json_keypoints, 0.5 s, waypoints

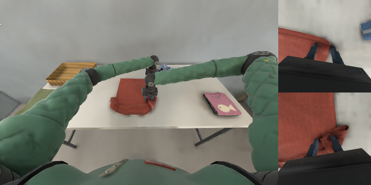R 603 -79 817, 0 0 -100, 0 -100 0, 42. L 851 -110 814, 0 5 -100, -4 -100 -5, 44. Base. Head 0 48. Camera 143 -2 1423, 66 0 -75, 0 -100 0
{"right": {"points": [603.0, -79.0, 937.4, 603.2, -48.3, 817.4, 603.2, -110.0, 817.5]}, "left": {"points": [850.8, -116.5, 933.6, 849.7, -141.9, 812.0, 852.2, -78.1, 815.5]}, "base": [0.0, 0.0, 0.000], "head": [0.001, 0.836]}

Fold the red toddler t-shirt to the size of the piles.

{"right": {"points": [602.9, -79.8, 936.9, 603.1, -54.1, 816.9, 603.1, -105.7, 816.9]}, "left": {"points": [851.0, -113.9, 930.8, 850.2, -130.4, 809.7, 851.7, -83.6, 812.3]}, "head": [0.001, 0.835]}
